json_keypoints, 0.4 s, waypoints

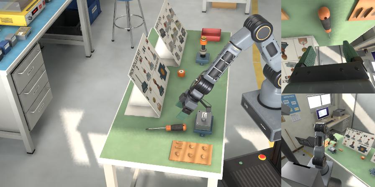R 551 -32 943, 54 -17 -83, 30 95 0, 80. Base. Camera 1055 1266 2142, -19 -77 -61, -96 28 -5
{"arm": {"points": [486.3, -11.4, 1041.6, 535.9, -79.6, 942.8, 565.8, 15.4, 942.4]}, "base": [0.0, 0.0, 0.000]}

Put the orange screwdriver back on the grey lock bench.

{"arm": {"points": [484.3, -10.6, 1056.3, 530.2, -77.2, 954.6, 560.3, 18.1, 954.8]}, "base": [0.2, 0.0, 0.000]}
